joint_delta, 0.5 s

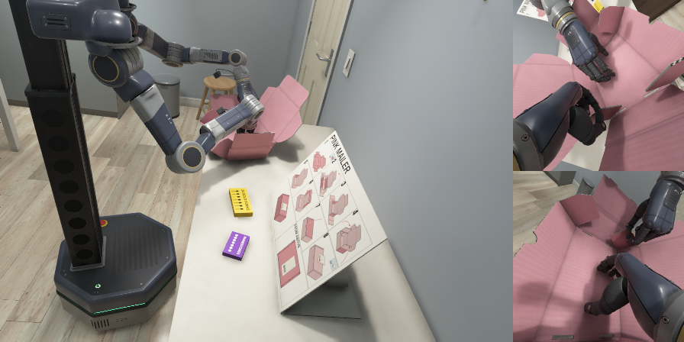R joints 28 42 -58 80 60 -75 -45, 501 -42 17, 1 0 -100, 26 97 0, 75, tips 15 4 125, 21 91 126, 4 95 125, -15 94 121, -28 94 107. L joints 34 63 -72 73 79 -71 -59, 560 103 65, 19 10 -98, -7 99 9, 0, tips 19 -38 106, 19 -52 108, 7 -45 63, -10 -42 56, -22 -42 51. Torso joints 554. Base. Camera 117 -1091 660, 34 75 -56, 94 -32 15

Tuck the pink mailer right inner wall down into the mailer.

R496496494484492503496495t500502500i500498500m500497500r501500500l500501499 L562456438606430530518500t502480485i505520484m500500500r500500500l500500500 T498 B500500500
